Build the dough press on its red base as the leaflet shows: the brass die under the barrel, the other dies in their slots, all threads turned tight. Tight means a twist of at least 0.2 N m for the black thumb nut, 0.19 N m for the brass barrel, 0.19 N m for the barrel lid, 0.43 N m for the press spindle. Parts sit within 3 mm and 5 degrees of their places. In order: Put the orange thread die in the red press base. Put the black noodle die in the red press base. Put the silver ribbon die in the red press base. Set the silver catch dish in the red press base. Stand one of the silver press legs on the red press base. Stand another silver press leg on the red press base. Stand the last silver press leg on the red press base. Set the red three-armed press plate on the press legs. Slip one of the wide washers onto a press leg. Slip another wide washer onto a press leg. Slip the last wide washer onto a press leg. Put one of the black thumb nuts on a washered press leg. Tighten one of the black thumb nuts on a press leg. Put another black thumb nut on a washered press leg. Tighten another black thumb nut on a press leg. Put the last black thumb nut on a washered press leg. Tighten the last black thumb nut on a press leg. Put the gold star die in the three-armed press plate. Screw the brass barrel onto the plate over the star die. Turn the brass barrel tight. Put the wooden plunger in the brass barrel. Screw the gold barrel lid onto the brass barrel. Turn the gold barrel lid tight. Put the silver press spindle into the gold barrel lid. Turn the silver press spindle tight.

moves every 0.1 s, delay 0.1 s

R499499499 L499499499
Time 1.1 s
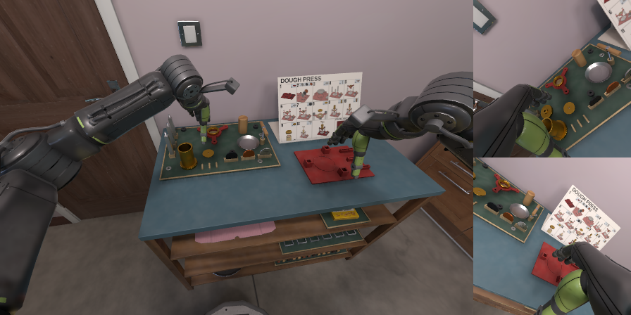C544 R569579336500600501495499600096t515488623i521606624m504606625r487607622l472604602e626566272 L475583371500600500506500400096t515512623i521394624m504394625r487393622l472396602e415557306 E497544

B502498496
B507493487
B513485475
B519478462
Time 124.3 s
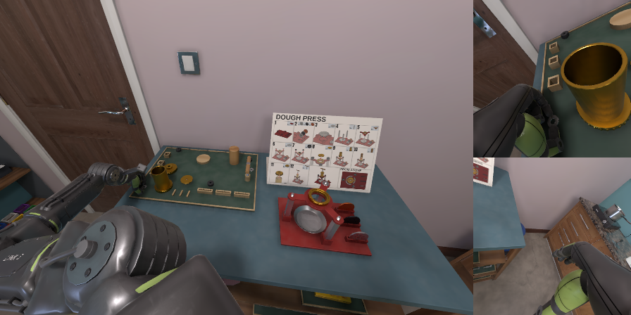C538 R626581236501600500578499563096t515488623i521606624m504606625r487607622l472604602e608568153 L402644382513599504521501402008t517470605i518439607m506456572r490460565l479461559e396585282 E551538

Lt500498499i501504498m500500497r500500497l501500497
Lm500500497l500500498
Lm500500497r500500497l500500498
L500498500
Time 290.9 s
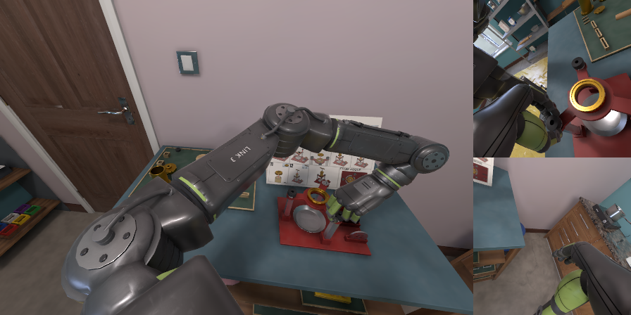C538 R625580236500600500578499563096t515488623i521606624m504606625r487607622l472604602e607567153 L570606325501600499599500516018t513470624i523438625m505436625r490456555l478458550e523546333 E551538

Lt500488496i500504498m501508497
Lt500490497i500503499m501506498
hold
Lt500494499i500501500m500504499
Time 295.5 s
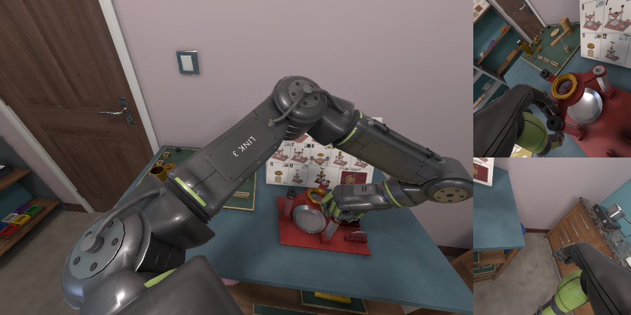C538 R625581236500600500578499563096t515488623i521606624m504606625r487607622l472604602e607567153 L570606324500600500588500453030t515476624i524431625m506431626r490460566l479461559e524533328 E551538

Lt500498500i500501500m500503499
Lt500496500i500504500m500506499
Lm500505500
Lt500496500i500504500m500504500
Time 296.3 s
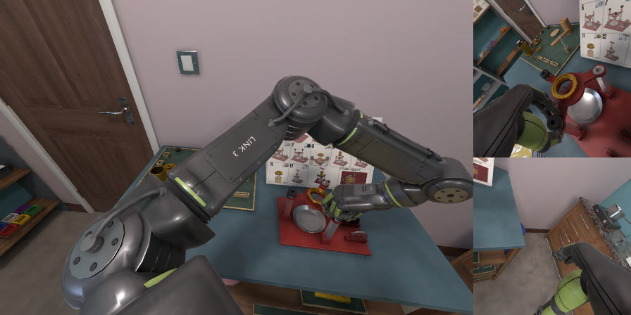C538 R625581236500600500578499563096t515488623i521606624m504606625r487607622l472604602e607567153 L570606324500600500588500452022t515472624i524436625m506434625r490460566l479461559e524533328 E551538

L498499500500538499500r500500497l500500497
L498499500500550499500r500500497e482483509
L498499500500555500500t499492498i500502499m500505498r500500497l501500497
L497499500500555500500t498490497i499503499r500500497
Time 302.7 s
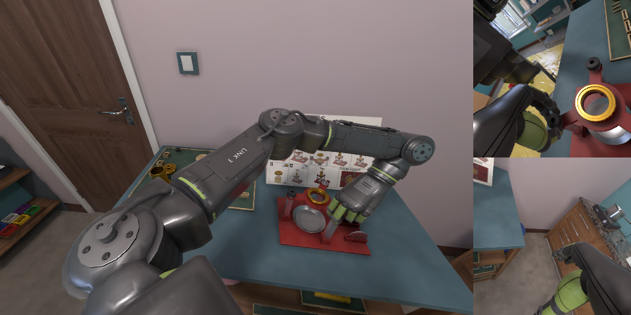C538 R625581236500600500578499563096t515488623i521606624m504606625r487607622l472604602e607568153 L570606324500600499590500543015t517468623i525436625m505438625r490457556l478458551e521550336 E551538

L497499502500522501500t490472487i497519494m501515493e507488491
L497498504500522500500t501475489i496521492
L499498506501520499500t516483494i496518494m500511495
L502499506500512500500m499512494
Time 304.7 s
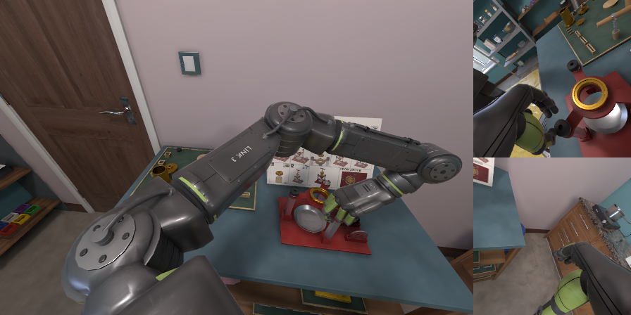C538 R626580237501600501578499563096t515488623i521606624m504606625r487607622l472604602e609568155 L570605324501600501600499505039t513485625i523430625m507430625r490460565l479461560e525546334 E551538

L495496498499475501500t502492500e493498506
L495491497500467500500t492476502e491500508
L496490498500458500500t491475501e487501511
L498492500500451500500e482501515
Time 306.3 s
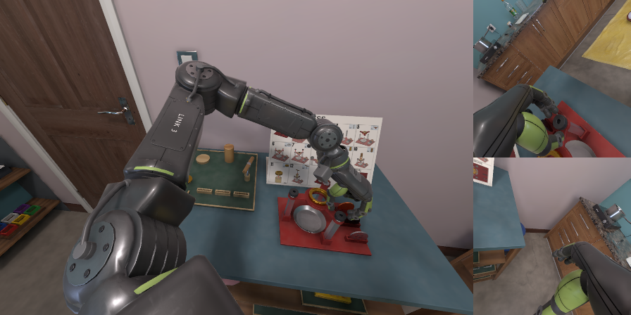C538 R625581236500600500578499563096t515488623i521606624m504606625r487607622l472604602e607568153 L570602325500600500409500542030t515476624i523430625m507430625r490460566l479461560e479531350 E551538

L499499500
hold
hold
L498503499
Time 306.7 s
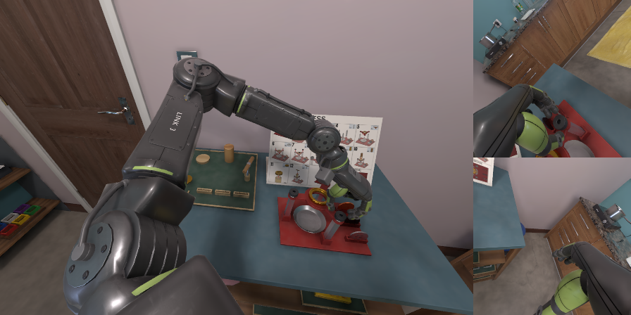C538 R625581236500600500578500563096t515488623i521606624m504606625r487607622l472604602e607568153 L570602325500600500408500539030t515476624i523430625m507430625r490460566l479461560e479530350 E551538

L498507498
L499509498e503508502
L499509499e502510503
Le501507502
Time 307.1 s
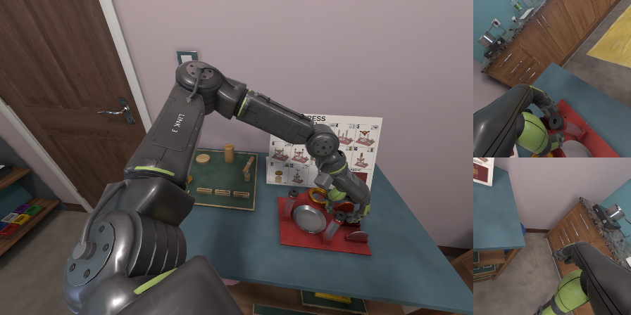C538 R625580236501600500578499563096t515488623i521606624m504606625r487607622l472604602e607568153 L570605324500600500408500540030t515476624i523430625m507430625r490460566l479461560e479531350 E551538

L499501500
hold
hold
Lt500497500i500504500m500505500
hold
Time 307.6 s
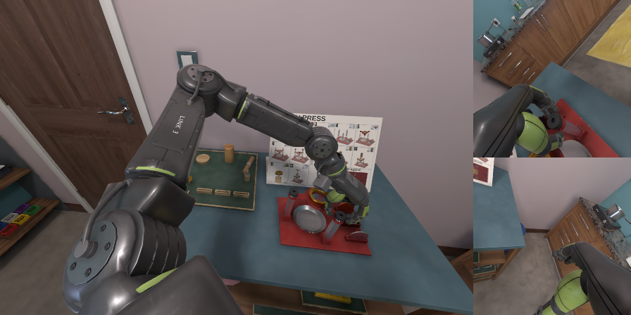C538 R625580236501600500578499563096t515488623i521606624m504606625r487607622l472604602e607568153 L570606324500600500408500540030t515476624i523430625m507431625r490460566l479461560e479533351 E551538

Li500504500m500505500
Lt500497500i500504500m500505500
Li500504500m500505500
Lt500500501i500504500m499500500
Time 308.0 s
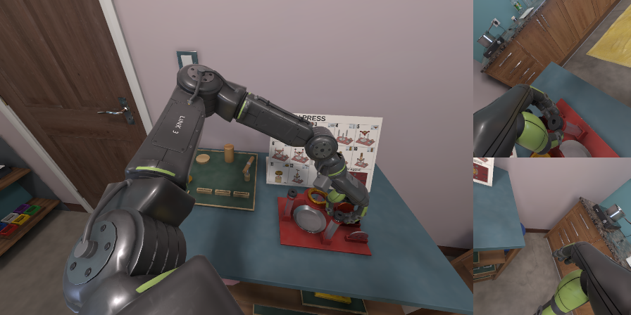C538 R625580236501600500578499563096t515488623i521606624m504606625r487607622l472604602e607568153 L570606324500600500408500540021t515473624i523436625m507437626r490460566l479461560e479533351 E551538

Lt500495499i500502499m499503498
L498499500500501500500t502481494i499508497m499509496r500499498l500499498
L498499500500509500500t503470488i498513495m500514493r500500497l501500497
L499499500500517500500t502477492i498511496m500511495r500500497l501499497
L499499500500521500500t502477492i498512496m500512495r500500497l501499497
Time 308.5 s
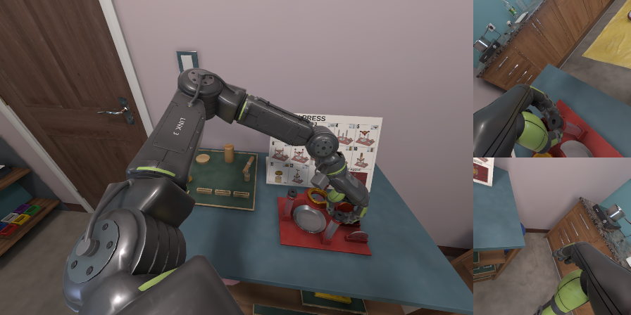C538 R625580236501600500578499563096t515488623i521606624m504606625r487607622l472604602e607568153 L570606324500600500412500548017t515470623i524437625m506438624r490460564l479461557e479535352 E551538

L498499500500521500500i498513496r500500497
L498499499500521500500t499475491i498515495m499512495r500500497l500500498
L498499499500520500500t498472489i498517494m499512495r500500497l500500498e514508499
L498499499500513500500t497469487i498519493m500513494l500500498
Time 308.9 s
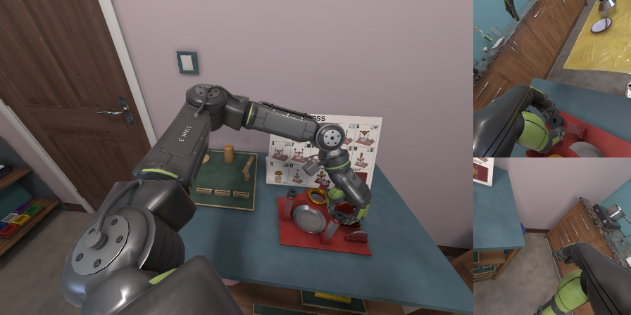C538 R625580236500600500578500563096t515488623i521606624m504606625r487607622l472604602e607568153 L570606324500600500431500573016t520470624i523436625m505441624r490460560l479460554e482543353 E551538

Lt496469487r500499497l500499498
L497499499t494469487i499520493m500511495l500499498
hold
L497499499500502501500t493469486r499499499l500499499
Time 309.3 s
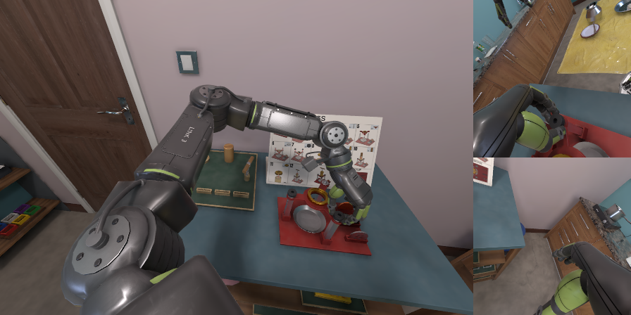C538 R625580236500600500578499563096t515488623i521606624m504606625r487607622l472604602e607568153 L570606324500600500437500578015t521470624i524436625m506442624r491459557l479459552e484543352 E551538

L497499499500508500500
L498499499500513500500
L498499499500516501500t493470486i495518493r500498499
L498499499500516500500
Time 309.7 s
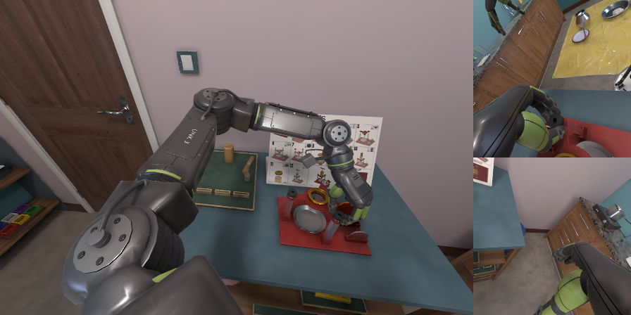C538 R625580236501600500578499563096t515488623i521606624m504606625r487607622l472604602e607568153 L570606324500600500447501585014t521468624i526436625m505442624r490458556l478458551e486545352 E551538

L497499499500510500500t491471487i496519493
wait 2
Lt496479492i498516495m500507496
Lt496492498i499505499m500503499
Lt500501500i500499500m500499500
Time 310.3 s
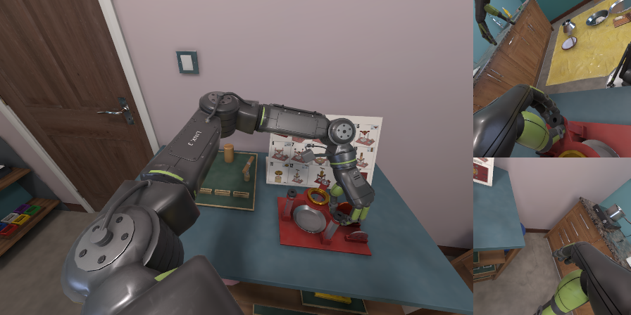C538 R625580236500600500578499563096t515488623i521606624m504606625r487607622l472604602e607568153 L570606324500600499457501590014t522468623i525435626m504443624r490457556l478458551e489547352 E551538

Lt499503500i499497500m500496500
Lt499505500i500495500m500494500
Lt495506500i499495499m501489500r500502504l501502502
Lt494505501i500498500m501489501r500501503l500501503
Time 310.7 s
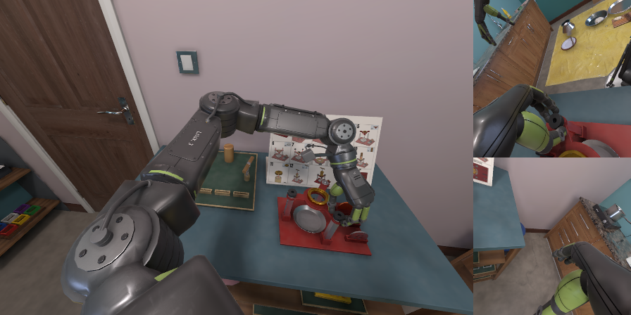C538 R625580236500600500578499563096t515488623i521606624m504606625r487607622l472604602e607568153 L570606324500600499458501591023t522472624i524431626m504438624r490457556l478458551e489547352 E551538

L499500500501500500500t495502501i500501500m502492501r500502507l500502506
L500498501m501498501r500501504l500500504
L499490501t498500500m501501500l500500502
L499481500t499500500m500502500r500500502l500500502
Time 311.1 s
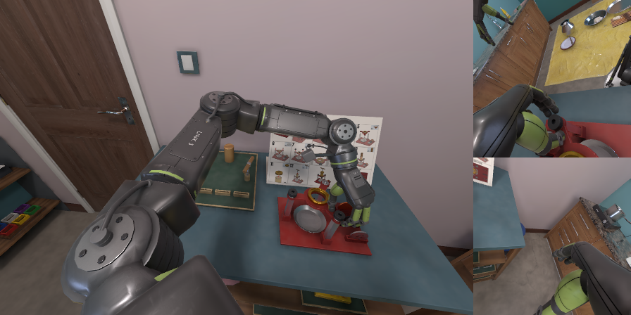C538 R625580236500600500578499563096t515488623i521606624m504606625r487607622l472604602e607568153 L570605324500600500458500591031t516476625i524431626m506429625r490459562l478460557e490546352 E551538

L499478500e501487498
L499480500m500501500r500500502e501489498
L499487500r500500502l501500501
hold
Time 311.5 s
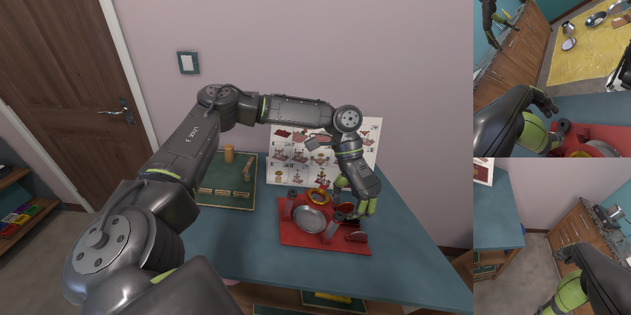C538 R625580236501600500578499563096t515488623i521606624m504606625r487607622l472604602e607568153 L570597324500600500458500591030t515476625i524431626m506431625r490459564l478460558e489542351 E551538

Lr500501501
Ll500501501
B499501500
B494506500
B486515500
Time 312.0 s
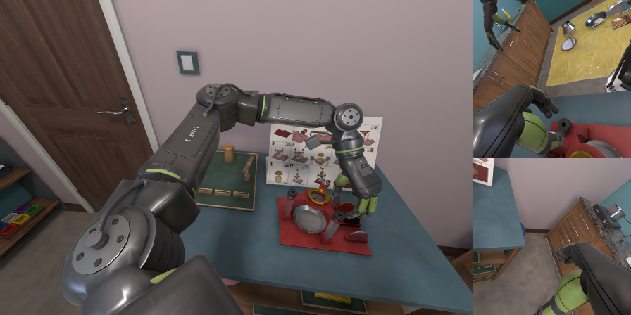C538 R625580236500600500578500563096t515488623i521606624m504606625r487607622l472604602e607568153 L570597324500600500458500591030t515476625i524431626m506431625r490460566l478461560e489542351 E551538

L495498500 B481520500
B484517500
hold
hold
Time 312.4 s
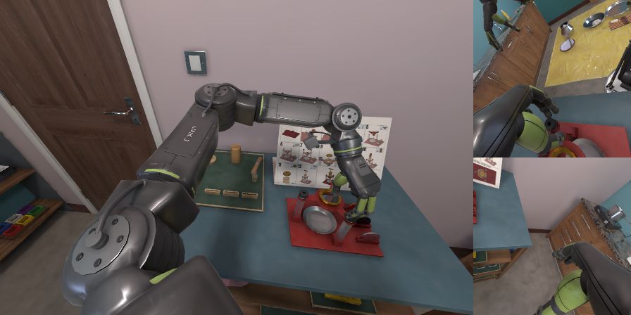C538 R625580236501600500578499563096t515488623i521606624m504606625r487607622l472604602e608568153 L569596324501600500458500591030t515476625i524431626m506431625r490460566l478461560e489542351 E551538

hold
hold
hold
hold
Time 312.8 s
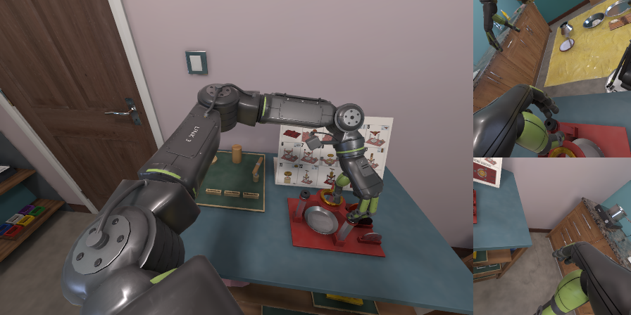C538 R625581236500600500578500563096t515488623i521606624m504606625r487607622l472604602e606568153 L570597324499600500458500591030t515476625i524431626m506431625r490460566l478461560e488542351 E551538

hold
hold
hold
hold
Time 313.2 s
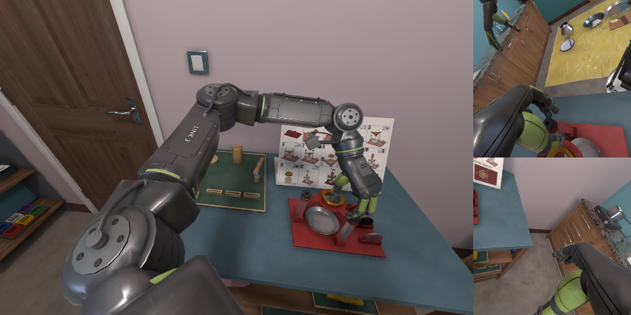C538 R625580236501600500578499563096t515488623i521606624m504606625r487607622l472604602e608568153 L570597324500600500458500591030t515476625i524431626m506431625r490460566l478461560e489542351 E551538

L490493508500498500500t500506500i500494500m500494500
L478488517500495500500
L467489526500484499500
L460493533500473500500e442497505
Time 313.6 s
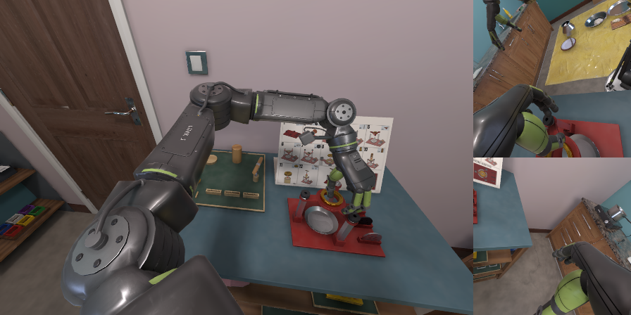C538 R625581236500600500578500563096t515488623i521606624m504606625r487607622l472604602e606568153 L566594328500600500455500589038t515480625i524426626m506426625r490460566l478461560e483542353 E551538

R498498500 L457496537500466500500e436497500
L458498536500463500500
L459499535500462500500
L459500535500460500500
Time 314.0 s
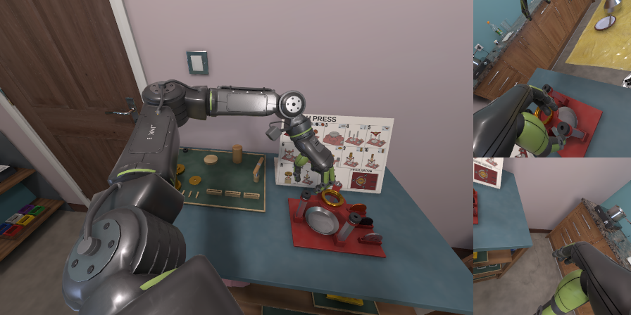C538 R625580236501600500578499563096t515488623i521606624m504606625r487607622l472604602e607568152 L548593343500600500419500558042t515482625i524425626m506425625r490460566l478461560e456542353 E551538

L459501535500459500500
L459501535500458501500
L459501535500457501500
L459502535500456500500
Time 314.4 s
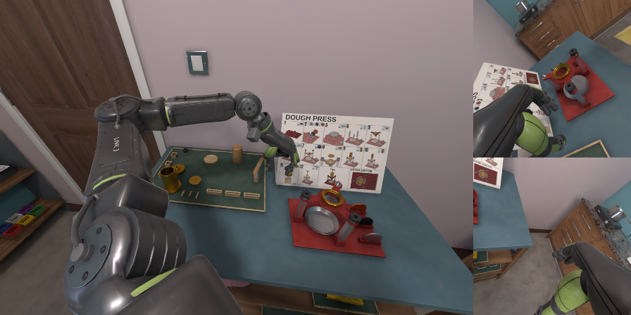C538 R625580236501600500578499563096t515488623i521606624m504606625r487607622l472604602e607568153 L531594359500600500400500499042t515482625i524425626m506425625r490460566l478461560e433549346 E551538

L459502535501456500500
L458503536501456501500
L459503536500456501500
L459504536500457501500e493508493
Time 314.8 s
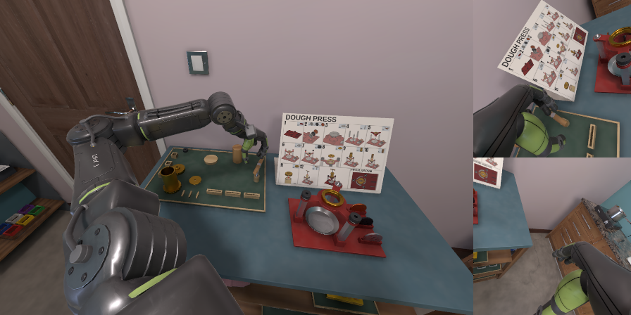C538 R625580236501600500578499563096t515488623i521606624m504606625r487607622l472604602e608568153 L513595375501600500422501437042t515482625i524425626m506425625r490460566l478461560e421558338 E551538

L459505536500458501500e497506496
L459505536500460501500e500503499
L459505535500461501500
L459506535500463502500
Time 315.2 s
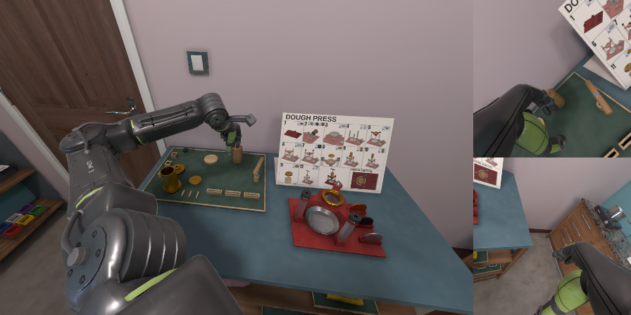C538 R625580236501600500578499563096t515488623i521606624m504606625r487607622l472604602e608568153 L495598391501600500475500403042t515482625i524425626m506425625r490460566l478461560e418561336 E551538

L459506535500467502500
L460507536501473501500
L460508536501484501500
L460509535500494501500
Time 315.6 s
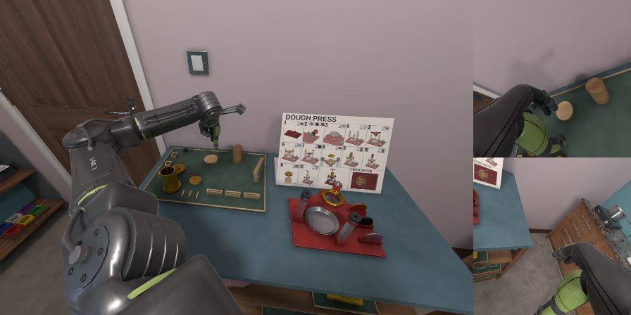C538 R625580236501600500578499563096t515488623i521606624m504606625r487607622l472604602e608568153 L476601407501600500524500403042t515482625i524425626m506425625r490460566l478461560e419559337 E551538

L459510534
L459511534
L460513534
L462515533
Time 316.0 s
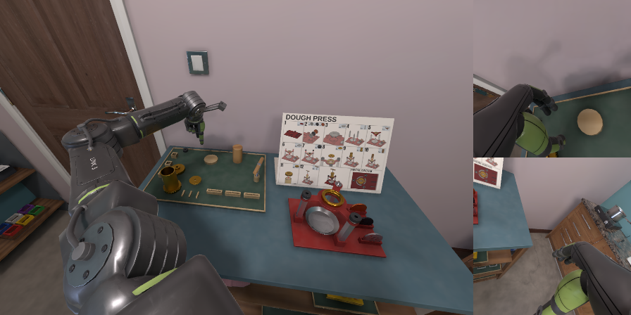C538 R625580236501600500578499563096t515488623i521606624m504606625r487607622l472604602e608568153 L459606422501600500530499404042t515482625i524425626m506425625r490460566l478461560e419559337 E551538

L463519533
L465523531
L468528529
L473532525
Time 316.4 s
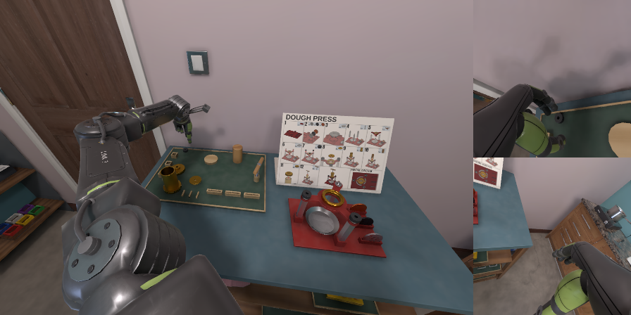C538 R626580236501600500578499563096t515488623i521606624m504606625r487607622l472604602e608568153 L442616437501600499530499404042t515482625i524425626m506425625r490460566l478461560e425557341 E551538

L483530517
L492525509
L498514503
hold
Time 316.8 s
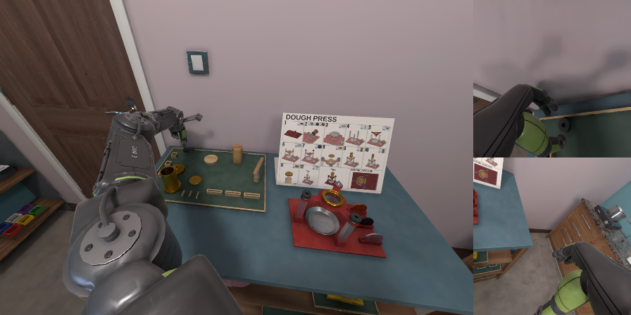C538 R626580236501600500578499563096t515488623i521606624m504606625r487607622l472604602e608568152 L433629444501600500529500404042t515482625i524425626m506425625r490460566l478461560e437559348 E551538

hold
hold
hold
hold
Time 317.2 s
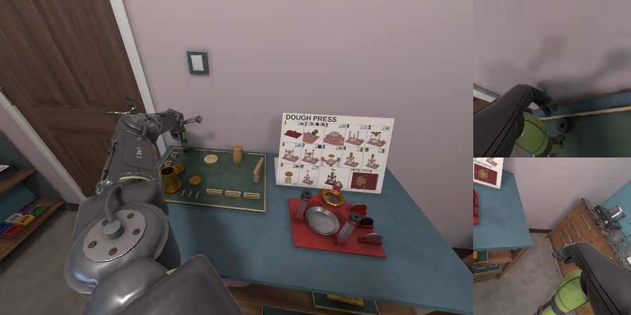C538 R626580236501600500578499563096t515488623i521606624m504606625r487607622l472604602e608568153 L433630445500600500529500404042t515482625i524425626m506425625r490460566l478461560e438560348 E551538

L501498498
L501498497
hold
hold
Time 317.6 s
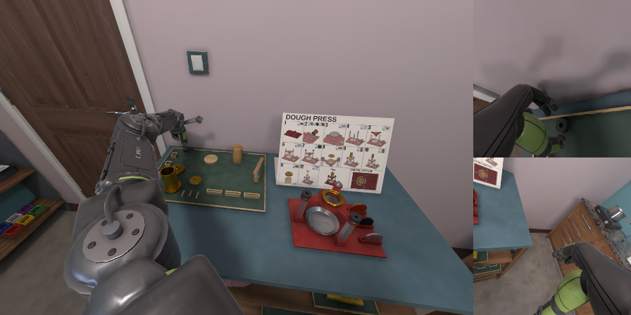C538 R626580236501600500578499563096t515488623i521606624m504606625r487607622l472604602e608568153 L433630445500600500529500404042t515482625i524425626m506425625r490460566l478461560e437559348 E551538

hold
L500506499t500493500i500506500m500505500
L499513499
L499515499i500506500m500505500
L500513499t500495500i500506500m500505500
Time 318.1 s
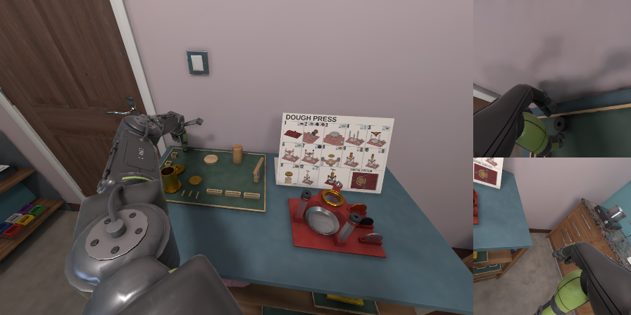C538 R626580236501600500578499563096t515488623i521606624m504606625r487607622l472604602e608568153 L433633445500600500529500404033t515477625i524429626m506428625r490460566l478461560e439561349 E551538

L501507499t500496500i500506500m500505500
Lt500496500i500506500m500505500
L500500498t499495500i500507500m500505500
Li500507500m500505500
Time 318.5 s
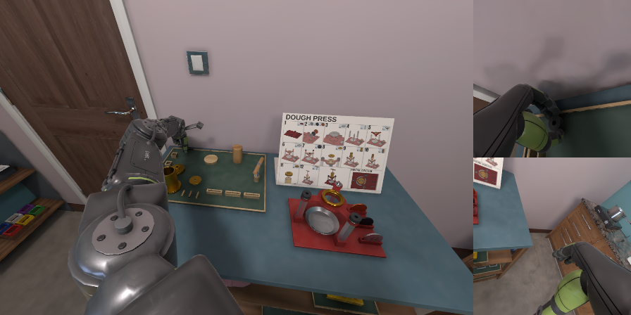C538 R626580236501600500578499563096t515488623i521606624m504606625r487607622l472604602e608568153 L433637445500600500529500404022t516472625i524436626m506434625r490460566l478461560e441563349 E551538

L500500498t499500500i499508500m500500499
Lt500495499i499504499m500502499
Lt502487497i499505498m500505498r500499498l501499498
Lt503480494i498507497m500508498r500500497
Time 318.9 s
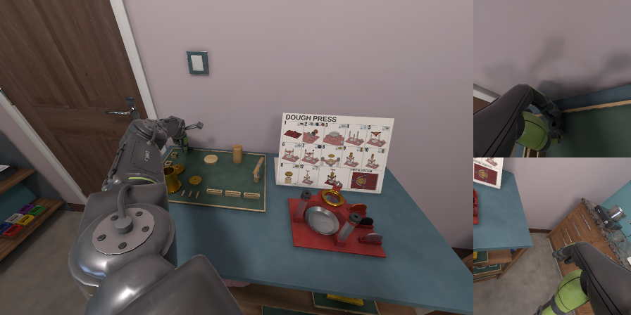C538 R625580236501600500578499563096t515488623i521606624m504606625r487607622l472604602e608568153 L433637445500600501529500404019t514473625i524440627m506436625r490460566l478461560e441564349 E551538

Lt503479493i498508496m500508497r500500497l501500497
Li498510497m500509497r500500497l501500497
L500497499t502485496i499508497m500508497r500500497
L500486499t501487497r500500497l500500498
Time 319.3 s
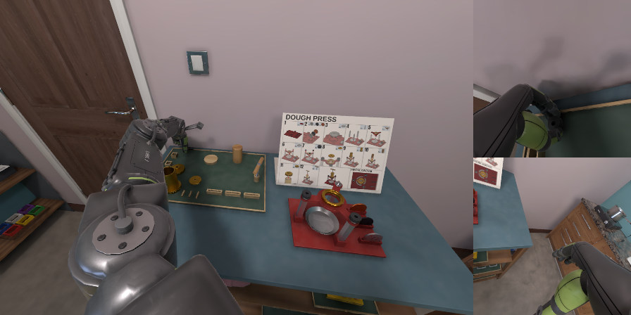C538 R625580236501600500578499563096t515488623i521606624m504606625r487607622l472604602e608568153 L433637445500600500529500404017t515470624i524439626m507436625r490460562l479461556e441564349 E551538

L500474499t501486496r500500497l500500498
L499464498i498507498l500500498
L500459498m499507498r500499497l500499498
L500456499500500500500
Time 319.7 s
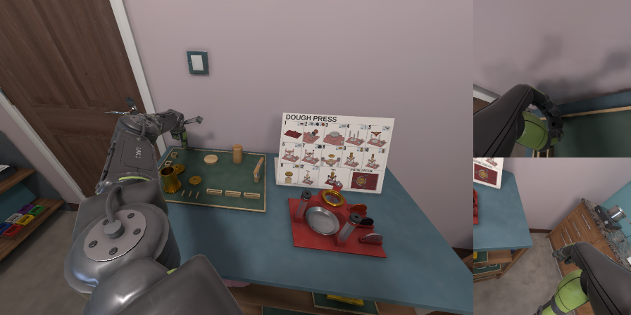C538 R626580236501600500578499563096t515488623i521606624m504606625r487607622l472604602e608568152 L433628445500600500529500404017t515471625i524440626m507437625r490460559l479460554e436559347 E551538

L500455499t502483495i499508497m499508497l500499498
L500455499t502482494i499509497m500509496r499499499
L501455498t502480494i498510497m500510496l500499499
L500456498r499498499
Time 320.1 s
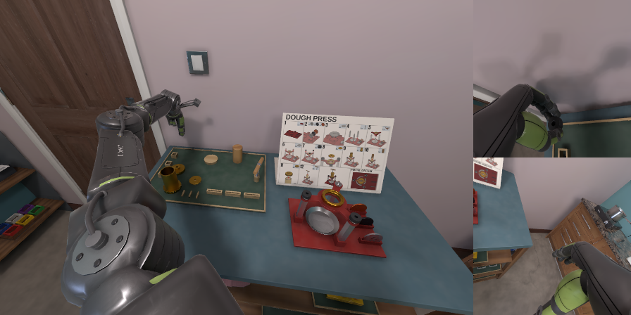C538 R626580236501600500578499563096t515488623i521606624m504606625r487607622l472604602e608568153 L433609445500600500529500404017t515470625i524440626m506436626r490459557l479459552e432554345 E551538

L500455499t502481494
L501455499
L501455499
L500455499
